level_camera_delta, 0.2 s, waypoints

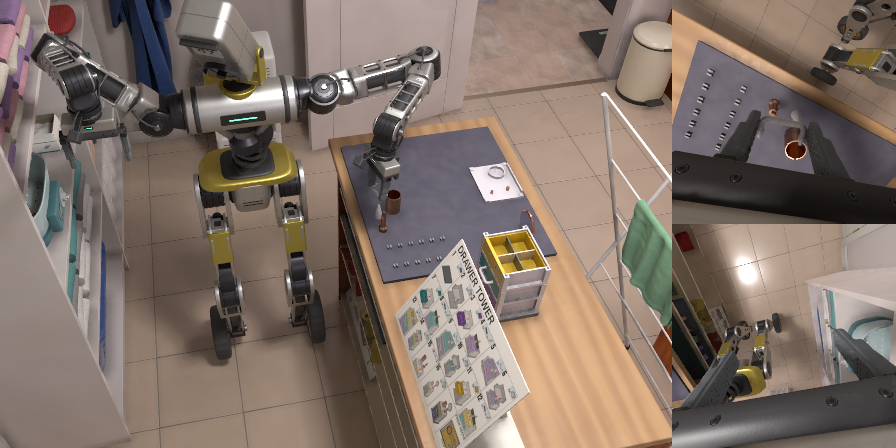R -539 1090 1233, 0 100 0, -98 0 -20, 110. L 102 1375 1424, -9 99 -5, -45 0 89, 54. Base. Camera 1547, -1 73 69, 100 1 0

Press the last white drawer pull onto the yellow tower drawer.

R500500500 L500500500500500500490 B554500500
